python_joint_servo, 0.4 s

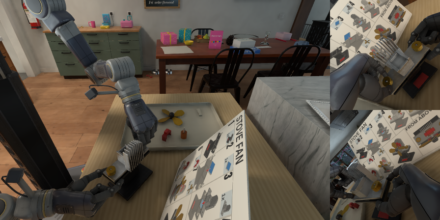R joints 55 15 -65 63 116 -39 -27, 539 -62 84, 15 97 -18, 99 -15 -1, 29, tips 14 18 124, 14 78 125, 6 45 63, -10 43 56, -22 41 51. L joints 14 32 -40 82 21 -70 -1, 559 56 113, 0 0 -100, -88 47 0, 9, tips 15 -30 124, 17 -64 124, 6 -43 69, -10 -40 61, -22 -40 55. Torso joints 662. Base. Camera 801 -249 497, -37 74 -56, 90 45 -1
right.servo_j([0.955, 0.263, -1.140, 1.105, 2.023, -0.686, -0.473])
right.gripper.move(0.029)
right.move_thumb(0.014, 0.018, 0.124)
right.move_index(0.014, 0.078, 0.125)
right.move_middle(0.006, 0.045, 0.063)
right.move_ring(-0.010, 0.043, 0.056)
right.move_little(-0.022, 0.041, 0.051)
left.servo_j([0.245, 0.550, -0.690, 1.435, 0.369, -1.215, -0.019])
left.gripper.move(0.009)
left.move_thumb(0.015, -0.030, 0.124)
left.move_index(0.017, -0.064, 0.124)
left.move_middle(0.006, -0.043, 0.069)
left.move_ring(-0.010, -0.040, 0.061)
left.move_little(-0.022, -0.040, 0.055)
torso.move(0.662)
base.move(0.000, 0.000, 0.000)

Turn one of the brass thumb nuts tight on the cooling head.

right.servo_j([0.954, 0.265, -1.138, 1.101, 2.025, -0.690, -0.477])
right.gripper.move(0.013)
right.move_thumb(0.015, 0.052, 0.114)
right.move_index(0.019, 0.042, 0.114)
right.move_middle(0.007, 0.045, 0.063)
right.move_ring(-0.010, 0.043, 0.055)
right.move_little(-0.021, 0.041, 0.051)
left.servo_j([-0.042, 0.571, -0.618, 1.381, -0.198, -1.481, 0.949])
left.gripper.move(0.010)
left.move_index(0.018, -0.066, 0.124)
left.move_little(-0.021, -0.040, 0.056)
